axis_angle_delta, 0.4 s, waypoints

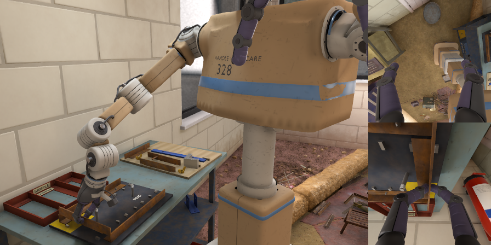R 470 -289 901, 18 -37 -91, 92 40 1, 0, tips 0 -6 145, 0 6 146. L 425 331 1387, 0 0 -100, 0 -100 0, 126, tips 0 75 146, 0 -74 147. Base. Camera 703 485 1391, -61 -75 -25, -77 64 -1

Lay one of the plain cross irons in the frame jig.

right position: 0.1 -0.1 -1.8; rotation: 0.93 0.37 -0.01 3.0; thumb: 0.0 2.8 -1.9; index: 0.0 -4.0 -3.1
left position: 0.0 0.0 0.0; rotation: 0.75 0.66 0.00 0.1
base: 0.0 0.0 0.0
